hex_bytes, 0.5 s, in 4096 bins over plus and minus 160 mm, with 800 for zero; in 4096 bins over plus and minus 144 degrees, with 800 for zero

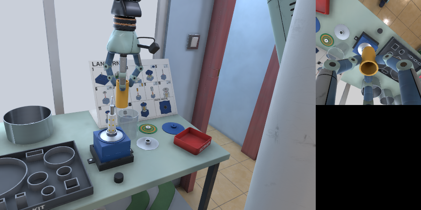R -82 207 591, 0 100 0, -80 0 -60, 32, tips 0 -23 147, 21 12 146, -21 12 146. Camera 503, 4 41 91, 99 -10 0

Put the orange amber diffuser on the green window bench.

A6E796D1C8007FC77AE1A8008277F17E27F67F28187ED7F4
